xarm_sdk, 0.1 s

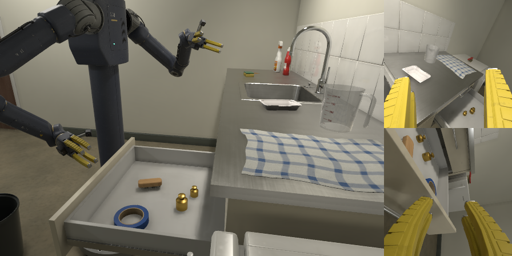R 166 -457 148, 91 -41 -12, -4 -36 93, 53. L 553 70 554, 68 -73 -7, -65 -65 40, 110. Camera 699 -1206 586, -17 92 -35, 98 19 2
right.set_servo_cartesian([166.0, -457.0, 147.6, 97.3, -19.7, 63.4])
right.set_gripper_position(407)
left.set_servo_cartesian([553.3, 70.5, 554.4, 100.0, -66.2, 33.8])
left.set_gripper_position(849)

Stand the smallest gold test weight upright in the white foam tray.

right.set_servo_cartesian([184.3, -454.0, 159.4, 95.8, -26.0, 56.9])
right.set_gripper_position(399)
